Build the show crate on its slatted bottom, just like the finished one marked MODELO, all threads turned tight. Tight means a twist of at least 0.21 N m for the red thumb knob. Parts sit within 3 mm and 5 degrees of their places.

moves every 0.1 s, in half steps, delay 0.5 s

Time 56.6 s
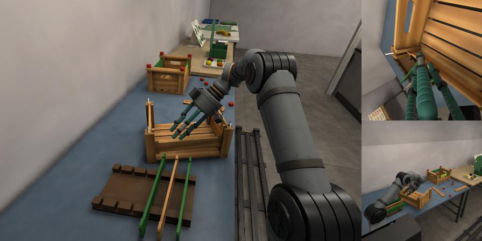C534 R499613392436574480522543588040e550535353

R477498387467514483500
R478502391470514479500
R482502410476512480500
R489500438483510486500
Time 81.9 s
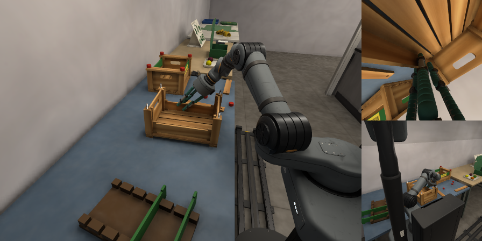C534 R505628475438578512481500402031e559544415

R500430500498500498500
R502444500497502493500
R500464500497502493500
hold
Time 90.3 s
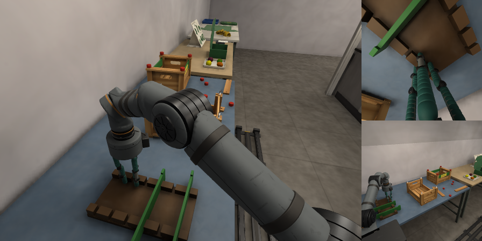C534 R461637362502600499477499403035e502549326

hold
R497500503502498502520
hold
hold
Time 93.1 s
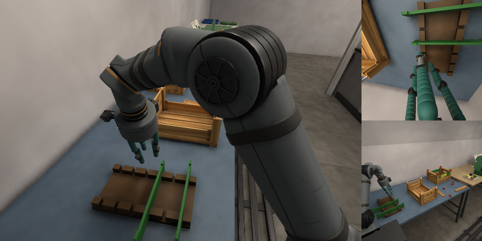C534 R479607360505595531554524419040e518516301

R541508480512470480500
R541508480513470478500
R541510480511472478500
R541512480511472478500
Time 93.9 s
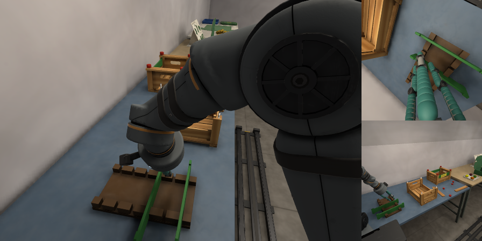C534 R497611352508585552590516460040e526509285

R514518493504494493500
hold
R502500500
hold
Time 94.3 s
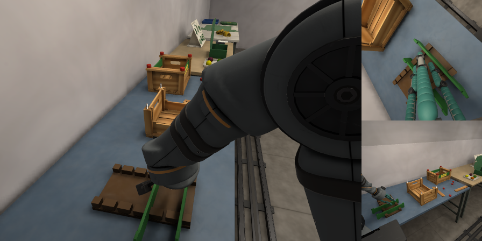C534 R505613348509580560597506478040e527509280

R502504500
R505526505498502500500
R508550510498504500500
R508558512
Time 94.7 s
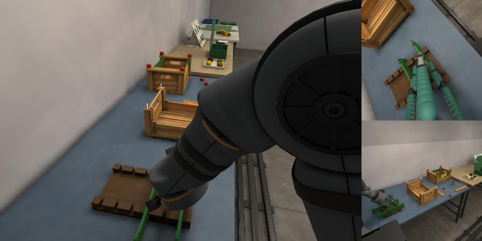C534 R508617346510577563599500484040e526510280

R506552511
R506546509
R504538509
R499522506
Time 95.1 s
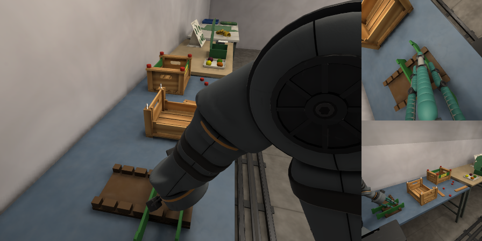C534 R509619347511577562599500484040e524511281

hold
R500500500
R500500500500500500460
hold
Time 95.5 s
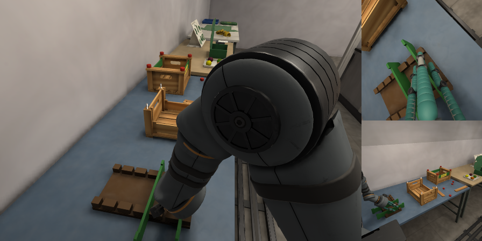C534 R511631349512578562598499482040e518519288

hold
hold
hold
hold
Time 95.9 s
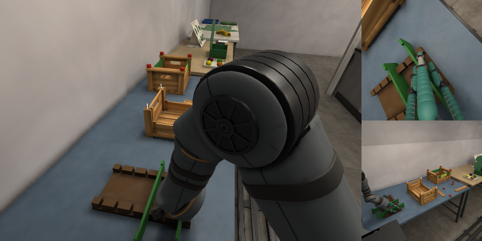C534 R510634350511578562598500482040e517521290

hold
hold
hold
hold
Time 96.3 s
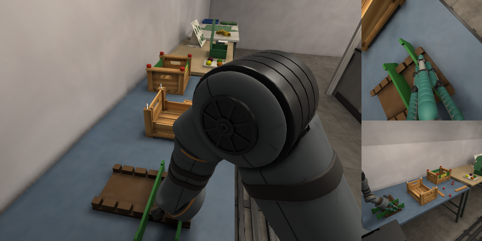C534 R510634350511578562598500483016e517521290

hold
hold
R502472500
R502442500500498500500
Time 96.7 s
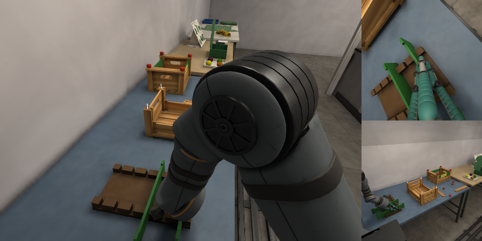C534 R510634350511578562598500482014e517521290

R502422500498486500500
R500412502500474500500
R496408507500468500500
R495410513500466500500
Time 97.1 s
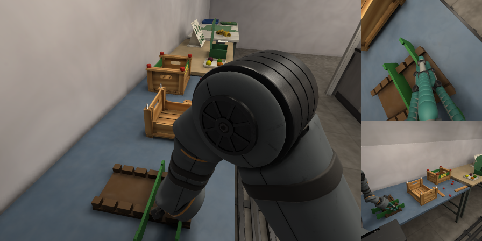C534 R510634350511578562598500482014e517521290

R491418521500468500500
R492426527500470498500
R489432534500470498500
R487438542500470500500
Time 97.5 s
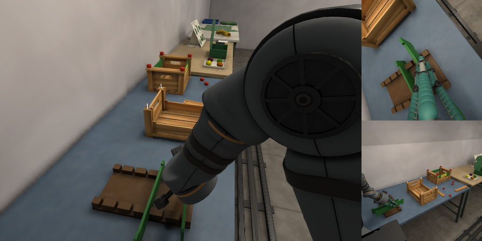C534 R510615350503578563600500496013e533507280

R486442548502470500500
R486446558502468500500e548500543
R483450568500466502500e549502566
R479458577500464502500
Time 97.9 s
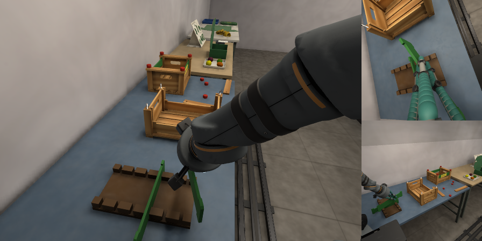C534 R509598355489578562598499519013e547502274

R479466581500462502500
R478472585500462502500
R479478588500462502500
R479482588500462502500
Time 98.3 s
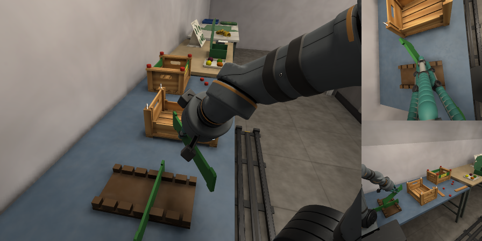C534 R506587364477578559593498538013e554502279

R477484587501460504500
R477484587501460504500
R479482588502462502500
R479484588502464502500
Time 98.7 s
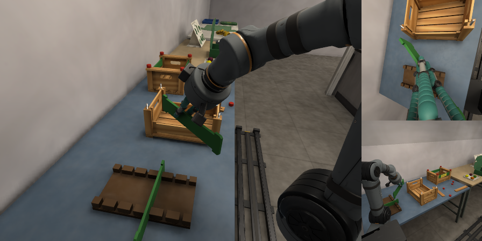C534 R501579384462578549577498564013e565502307

R480486584502466502500
R485488570502472502500
R489492551503480503500
R494496529503490503500
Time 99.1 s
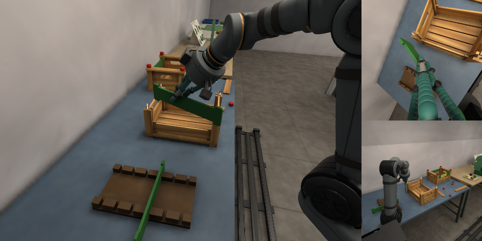C534 R497575403449579535556499583013e566508332

hold
hold
hold
R500500500 B500499500
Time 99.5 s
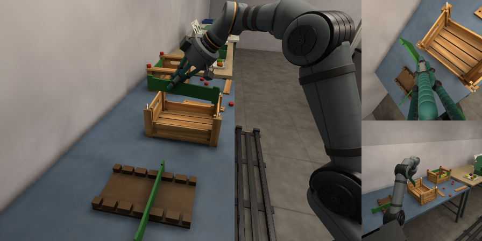C534 R493572419442578522535500594013e562520351

B500494500
B500484500
B500470501
B500458501
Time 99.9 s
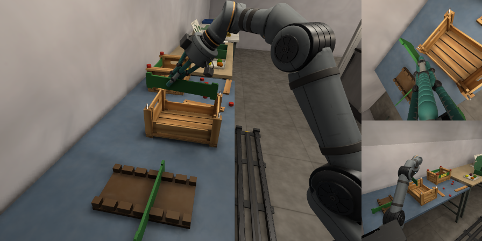C534 R492572421440578521532499595013e562521353

B500449501
B499442500
B499439501
B500439501
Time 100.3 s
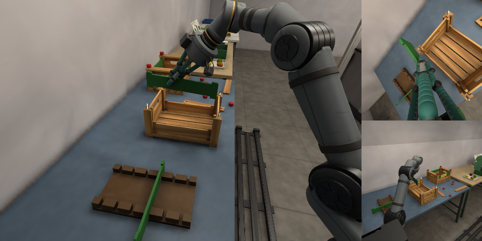C534 R493571425441577522533498595013e563521359

B500443501
B500449501
R500498498500500500500 B500458501
B500470500
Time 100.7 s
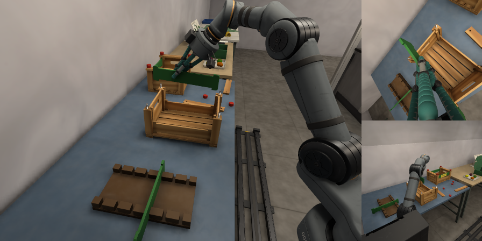C534 R499572448441578521532499595013e569521383

B500483500
hold
hold
hold
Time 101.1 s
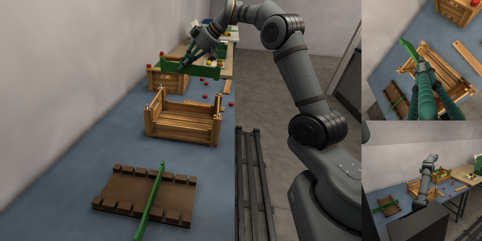C534 R504572472440578521532499595013e574522406

hold
hold
hold
hold
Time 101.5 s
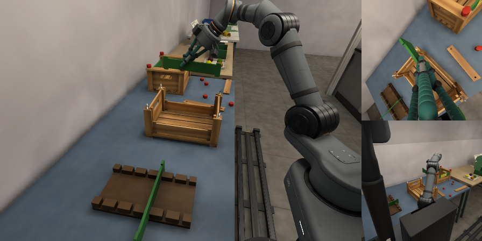C534 R505572478440578520532499595013e575522410

hold
R500518498500492500500
R500538498500486500500
R502546498500482500500
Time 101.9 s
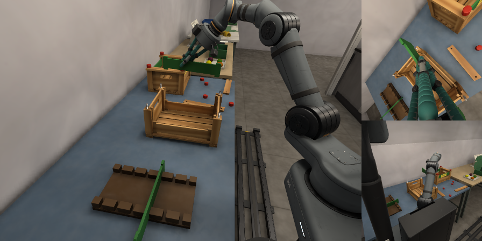C534 R505572477440578521532499595013e575522410

R503544497500482500500
R501536496500488500500
R500526498500494500500
R500520500
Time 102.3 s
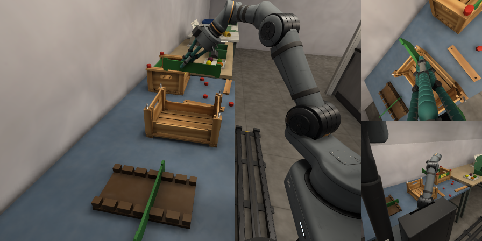C534 R505575477440578518528499596013e575522410

R500518500
hold
hold
hold
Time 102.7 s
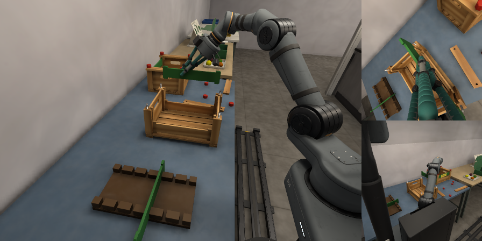C534 R505583477438578512518499598013e576526414

hold
R500500500
hold
hold
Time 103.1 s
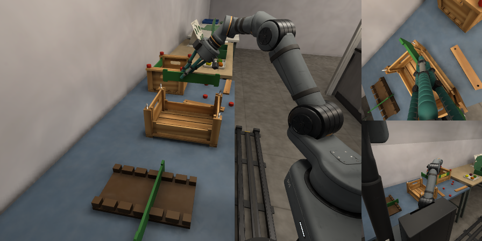C534 R505586477438578512517499599013e576527415

R500502498
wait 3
R500520500496502499500
R498542500494504501500
R498546502
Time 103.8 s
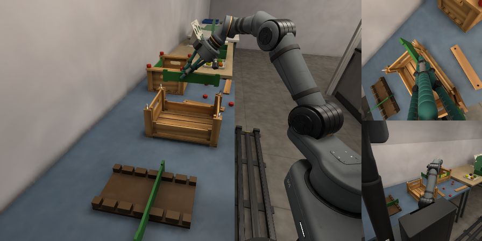C534 R505587476438578512517499599013e576527415

R500536502
R500526498
R500520498
R500516500
R500516500
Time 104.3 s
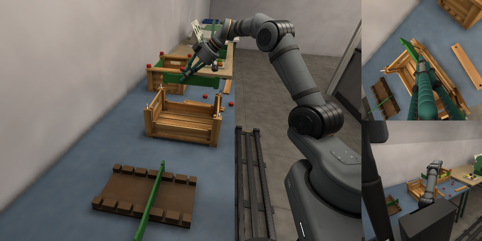C534 R505593477438578510519502598013e576528416

R500510500
hold
hold
R500524498
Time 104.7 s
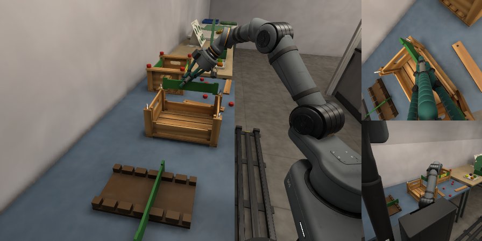C534 R505598476438578511519502598013e576529417

R500546500
R500552500
R502546498498500500500
R502536498
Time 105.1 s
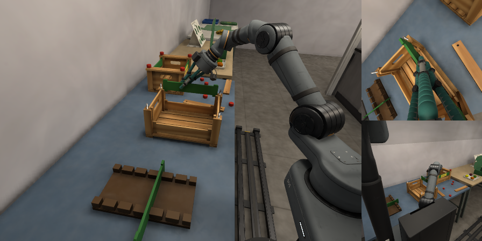C534 R505600477438578511519502598013e576530417

R500526500
hold
R500504498
hold
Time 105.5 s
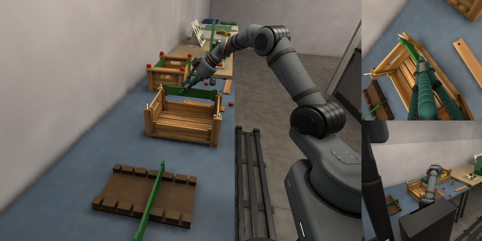C534 R505608477438578511519502598013e575532419

hold
R500504500500500500517
hold
hold
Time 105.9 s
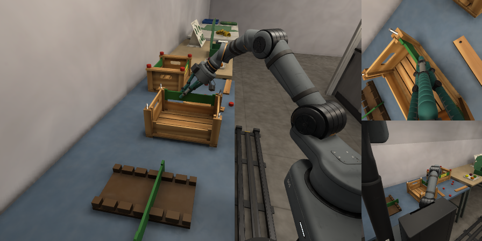C534 R505613477438578510519502598013e575534420

R500498500
hold
hold
R500486500500500500509
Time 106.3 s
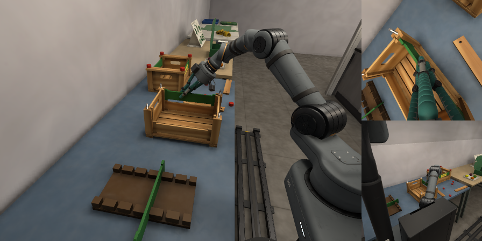C534 R505613477438578511519502598015e575534420

R500458500
R499432496498500502500
R499416487494502501500
R494430470487506501500
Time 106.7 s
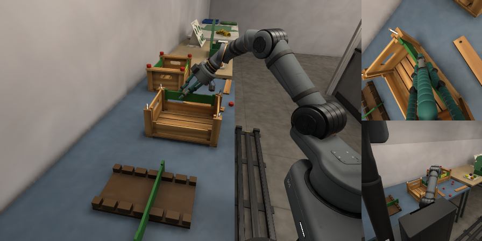C534 R505613476438578511519502598030e575534420

R488464442477510503500
R484492421468512505500
R483504417466514505500
R485510417465514501500
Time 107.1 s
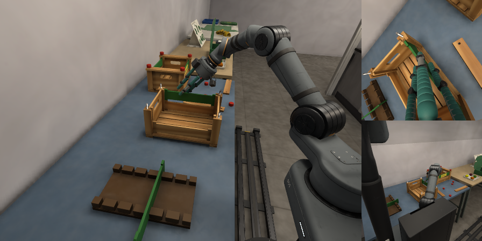C534 R505603476437577510519503598040e576529417

R483512415464512498500
R485514417464512498500
R487512419466512497500
R487512419466512495500
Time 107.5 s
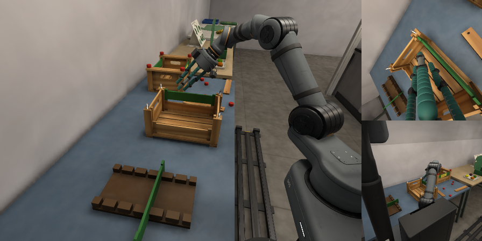C534 R502596463436577501527521594040e576523411

R485512417467512493500
R485514419465512491500
R487512419466512489500
R487512419468512487500e487498485
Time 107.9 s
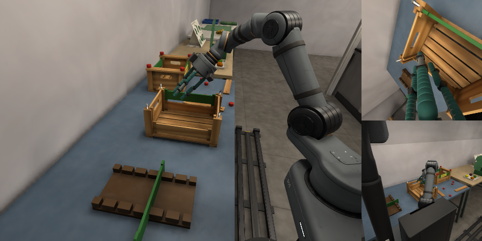C534 R500598447436576490536542583040e575520407

R487512419468512487500
R489512420468512485500
R486512421469512483500
R485512419471512482500
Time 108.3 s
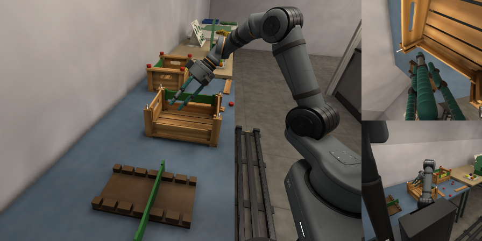C534 R497601429438575477546559566040e571518403

R488510422472510480500
R488510422472510478500
R488514422474512478500
R489514420476512477500
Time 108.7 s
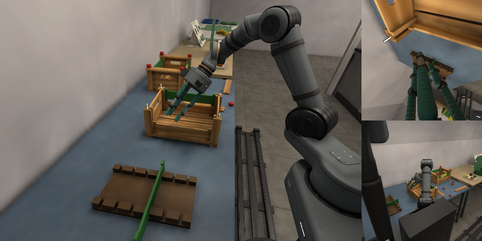C534 R494603411443574465559567545040e568517399

R488510422477510475500
R488510422477510475500
R488512424477510473500
R488512422480510471500
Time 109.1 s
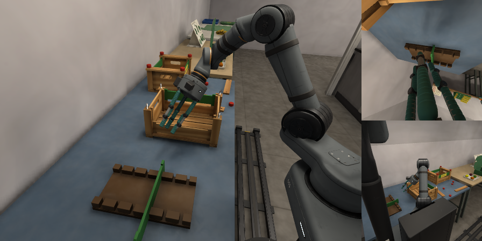C534 R491605393451574454572564525040e561516395

R488512424482510472500
R488512424484510470500
R488512424484512468500
R488514424486512468500
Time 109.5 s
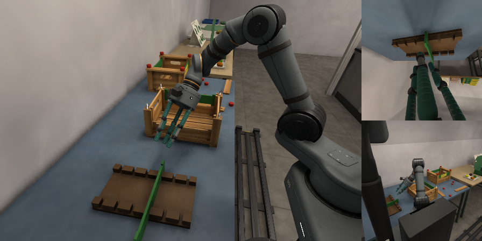C534 R489608376460573445585552507040e554516389

R489516426488510469500
R491522437489508473500
R494530454494506480500
R496526472496504489500
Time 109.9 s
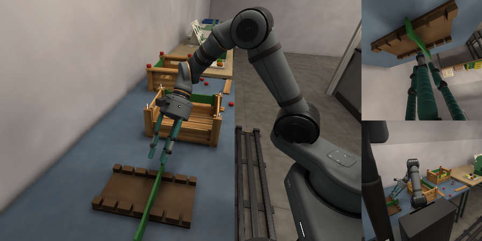C534 R486611357474572436596528492040e542518382

R498512489
hold
hold
hold
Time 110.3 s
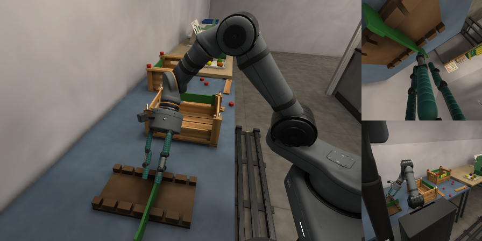C534 R484615343484572432599507485040e534521377

R498520491500500498500
R496542483499502496500
R494550478
R496546483
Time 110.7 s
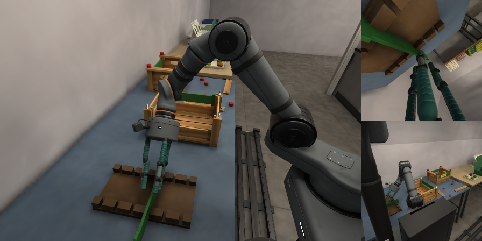C534 R483618339487571431598502483039e530523375

R499540487500500500500
R500532490
R499518494
hold
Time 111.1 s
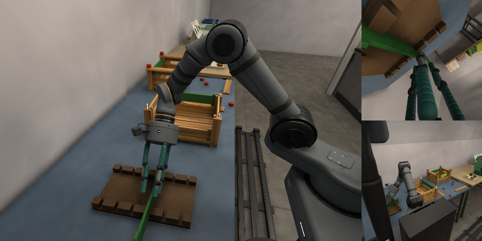C534 R483623338487571431598500482040e527525375

R500504498
R500504498500500498460
hold
R500504498
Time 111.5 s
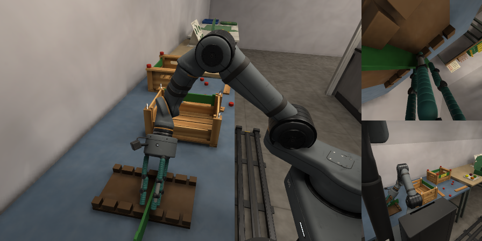C534 R482632334488571430598500482039e522531375

hold
hold
hold
hold
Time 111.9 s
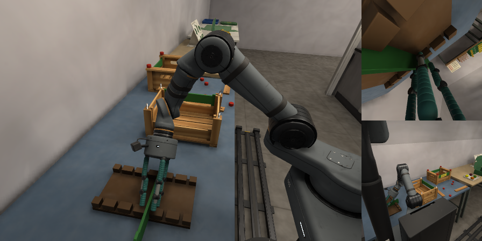C534 R482632334487571431598500482039e522531375

hold
hold
hold
hold
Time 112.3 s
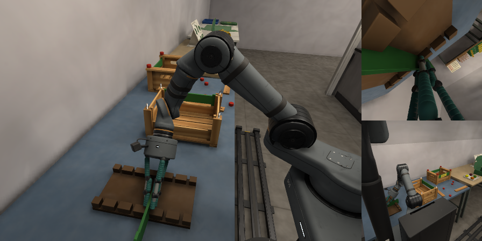C534 R482632334487571431598500482015e522531375

hold
R500472498
R502442500500502500500
R503426513500514500500
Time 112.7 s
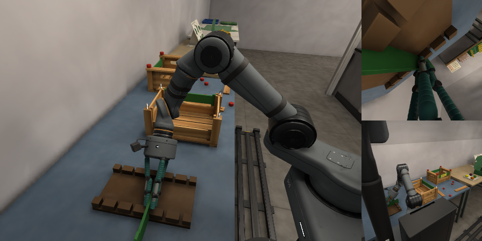C534 R482632334487571431598500482014e522531375

R506428530500526500500
R508434549500532502500
R510444559498536502500
R511452564498536500500
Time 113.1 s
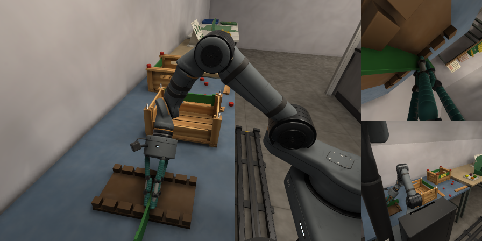C534 R482630334488571431598499482014e523529374

R512458570500536500500e571472513
R513462572500536500500e569476511
R515464573500536500500e564478506
R515466573500536500500
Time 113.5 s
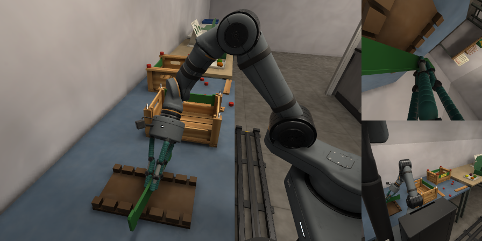C534 R483613342473571436592501462013e541515375

R515468573500536500500
R515468575500536500500
R515468575502536500500
R516470577502536500500
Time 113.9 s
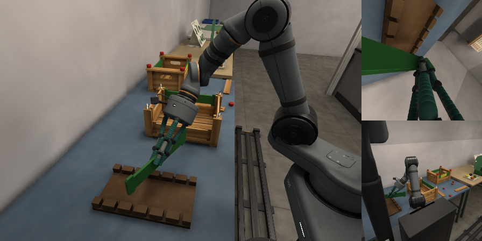C534 R486605355457571444580501440013e552510376

R517470575500536500500
R516470577500536498500
R516470577502536498500
R515470575502536500500
